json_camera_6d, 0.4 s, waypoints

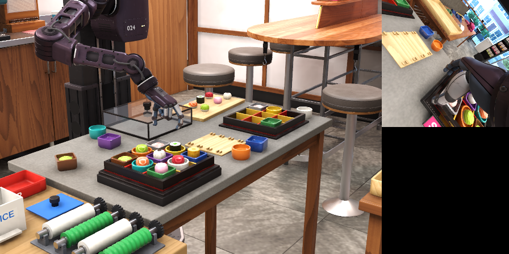R -72 -10 1589, 0 95 31, 93 11 -36, 65, tips 13 0 104, 20 78 105, 5 78 105, -8 34 55, -18 33 50. Base. Camera 607, -1 -95 -32
{"arm": {"position": [-0.072, -0.010, 1.589], "rotation": [0.376, -0.293, 0.879, 0.927, 0.114, -0.358], "gripper": 0.065, "thumb": [0.013, 0.000, 0.104], "index": [0.020, 0.078, 0.105], "middle": [0.005, 0.078, 0.105], "ring": [-0.008, 0.034, 0.055], "little": [-0.018, 0.033, 0.050]}, "base": [0.000, 0.000, 0.000]}

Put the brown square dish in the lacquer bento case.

{"arm": {"position": [-0.227, 0.004, 1.553], "rotation": [-0.015, -0.318, 0.948, 1.000, -0.004, 0.014], "gripper": 0.065, "thumb": [0.013, 0.000, 0.104], "index": [0.021, 0.079, 0.105], "middle": [0.005, 0.079, 0.105], "ring": [-0.008, 0.034, 0.055], "little": [-0.017, 0.033, 0.049]}, "base": [0.000, 0.000, 0.000]}
